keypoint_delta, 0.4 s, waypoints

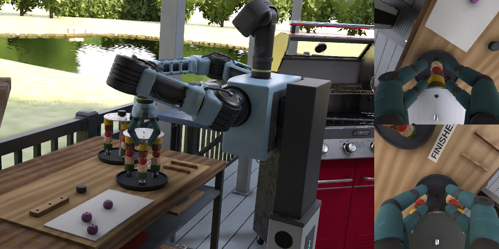R -137 440 1722, 0 100 0, 100 0 9, 27, tips 19 -22 131, 19 22 131, -19 22 131, -19 -22 131. L -120 440 1535, 0 100 -1, -100 0 -9, 27, tips 18 22 131, 19 -22 131, -19 -22 131, -19 22 131. Base. Camera 639, 1 24 97, 100 -6 0

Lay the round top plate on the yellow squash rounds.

R500505497495501498504501499t500500500i500500500m500497499r500504499 L499505503496500500505500501t500500500i500499500m500502498r500497499 B500500500
